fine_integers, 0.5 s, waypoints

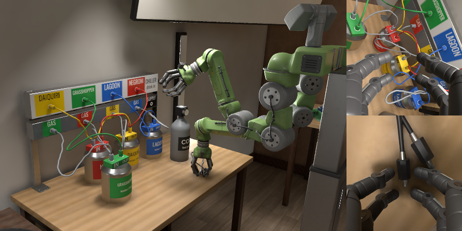R 457 108 16, 0 1 -100, -89 -46 0, 26, tips 18 -21 146, 18 22 146, -18 17 146, -18 -16 146. L 576 276 468, 70 44 -57, 72 -37 59, 34, tips 18 25 147, 18 -25 147, -18 -25 147, -18 25 147. Base. Camera -325 1414 767, 57 -77 -28, -79 -61 4
45692,10775,1603,-26794,16310,133,2615,1832,-2057,14616,1842,2158,14611,-1842,1673,14627,-1842,-1632,14631,57570,27647,46752,20869,16960,13982,3366,1842,2461,14671,1842,-2505,14683,-1842,-2533,14693,-1842,2518,14672,0,0,0

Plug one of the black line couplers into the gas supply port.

46181,9736,4324,-26798,16308,132,3461,1832,-2543,14617,1842,2527,14609,-1842,2514,14641,-1842,-2513,14611,57563,27631,46755,20865,16955,13994,3325,1842,2465,14668,1842,-2445,14674,-1842,-2492,14687,-1842,2463,14667,-3,-2,-1
